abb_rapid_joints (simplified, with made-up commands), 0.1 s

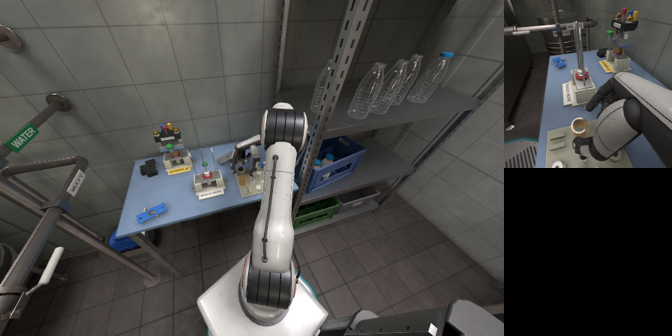R joints 48 35 86 3 112 -120, 471 -238 870, -36 47 -81, 80 60 0, 41, tips 21 24 177, 21 109 178, 9 61 105, -14 57 94, -31 56 84. Torso joints 391. Base. Camera 4 101 1461, 54 -46 -70, -65 -76 0
MoveAbsJ [48.1,35.1,85.9,3.3,111.7,-120.2], v10, fine, tool0;
g_MoveTo 40.6;
Set_thumb [20.9,23.5,176.6];
Set_index [21.4,109.3,178.1];
Set_middle [9.2,61.4,105.1];
Set_ring [-13.9,57.2,93.9];
Set_little [-30.6,55.6,84.4];
Set_torso [391.4];
Set_base [0.0,0.0,0.0];

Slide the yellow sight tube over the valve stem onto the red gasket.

MoveAbsJ [48.0,34.2,88.9,4.6,109.2,-120.2], v150, fine, tool0;
g_MoveTo 34.1;
Set_thumb [20.9,28.2,176.6];
Set_index [21.4,104.3,178.1];
Set_middle [9.2,61.4,105.2];
Set_ring [-14.1,57.4,93.5];
Set_little [-30.3,55.7,84.4];
Set_base [0.0,0.1,0.0];
